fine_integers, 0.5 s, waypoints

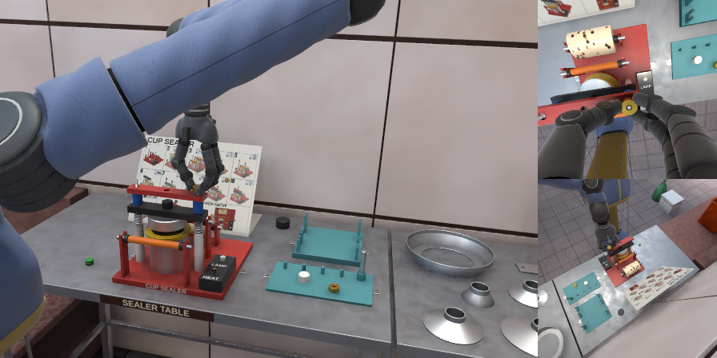R 599 -290 262, 0 0 -100, -23 -97 0, 14, tips 0 -19 176, 15 17 177, -15 18 177. Base. Camera -452 -700 659, 93 20 -32, 22 -97 4
59933,-29020,26190,-31193,3593,-8,1412,0,-1910,17564,1517,1741,17745,-1517,1764,17725,0,0,0

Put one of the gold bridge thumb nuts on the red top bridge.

60074,-29155,26126,-26043,17549,7,10,0,-623,17022,1517,655,17354,-1517,764,17354,-4,-3,-1
